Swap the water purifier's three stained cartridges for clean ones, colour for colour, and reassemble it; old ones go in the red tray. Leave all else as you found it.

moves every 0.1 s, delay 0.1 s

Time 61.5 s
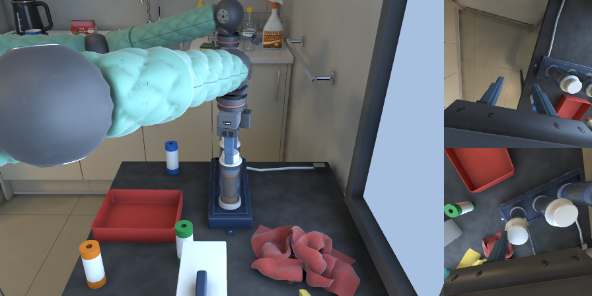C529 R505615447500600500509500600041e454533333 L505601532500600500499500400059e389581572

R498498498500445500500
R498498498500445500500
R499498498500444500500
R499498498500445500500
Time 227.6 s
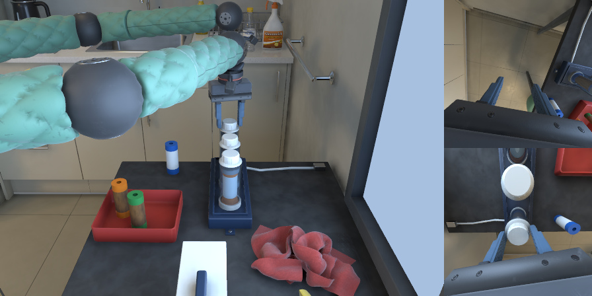C529 R505615492500600499401500490050e452548376 L505606557500600500499500400060e380564580

R499498498500555500500
R499498499500555500500
R498498499500556500500
R498498499500555500500e496499513
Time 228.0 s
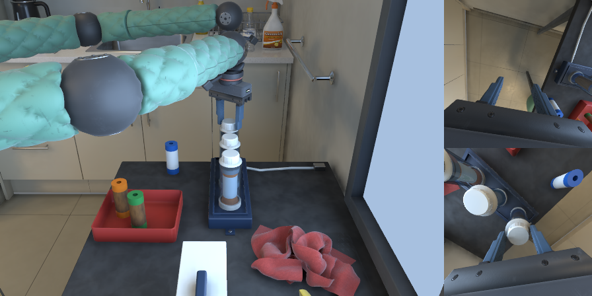C529 R505615492500600500425500566050e452546376 L505606557500600500499500400060e380564580

R499498499500556500500
R499498499500556500500
R499498498500555500500
R499498499500555500500
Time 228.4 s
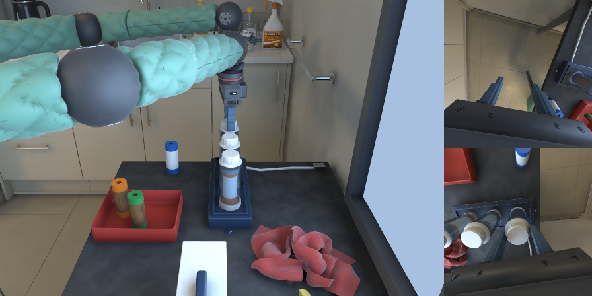C529 R505615492500600500498500600050e452543376 L505606557500600500499500400060e380564580

R499498499500550500500
R498499499500532500500
R499498499500512500500
R499498499
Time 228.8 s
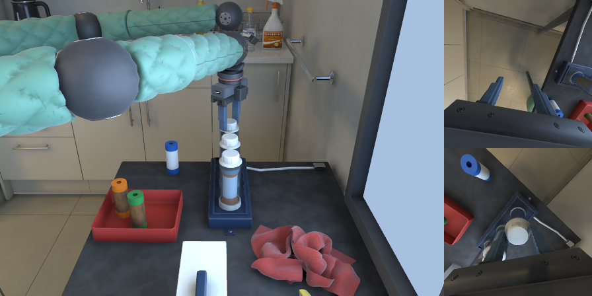C529 R505615492500600500562500578050e452541377 L505606557500600500499500400060e380564580

R499498498500500500460
R498498498500499500460
R499498499500499500460
R499498499500500500490
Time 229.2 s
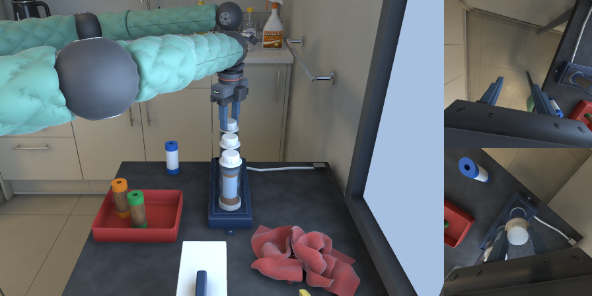C529 R505615492500600500563500577041e452541377 L505606557500600500499500400060e380564580

R499498499500500500490
R499498499500500500490
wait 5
R499498499500477500500
R499498499500454500500
